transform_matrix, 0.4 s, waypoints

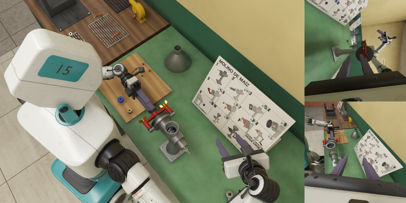R 341 -467 1157, 49 59 -64, 77 -64 0, 60. L 345 -105 962, -25 -96 -13, 1 -13 99, 36. Base. Camera -42 -536 2096, 33 36 -88, 62 -78 -9
right matrix: 0.413 0.768 0.490 0.341 0.492 -0.641 0.590 -0.467 0.767 -0.003 -0.642 1.157; gripper: 0.060
left matrix: 0.967 0.010 -0.254 0.345 -0.251 -0.133 -0.959 -0.105 -0.043 0.991 -0.126 0.962; gripper: 0.036
base: 0.000 0.000 0.000

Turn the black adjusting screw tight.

right matrix: 0.413 0.768 0.489 0.341 0.492 -0.640 0.590 -0.468 0.767 -0.003 -0.642 1.156
left matrix: 0.939 0.207 -0.275 0.351 -0.240 -0.181 -0.954 -0.107 -0.247 0.961 -0.121 0.984
